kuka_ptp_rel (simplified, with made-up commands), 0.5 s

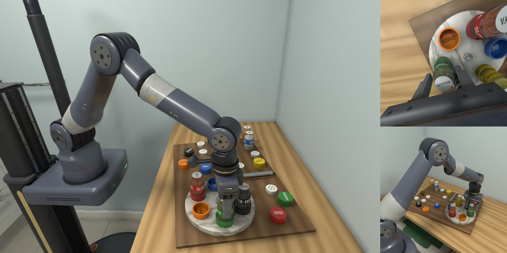R joints 18 50 68 0 61 -26, 577 -171 95, 1 0 -100, -13 99 0, 56. Torso joints 571. Base. Camera 550 -625 556, -11 90 -43, 99 9 -6

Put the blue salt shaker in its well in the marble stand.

PTP_REL {A1 -0.02, A2 -1.33, A3 -0.54, A4 -0.01, A5 1.89, A6 0.03}
GRIP(59.1)
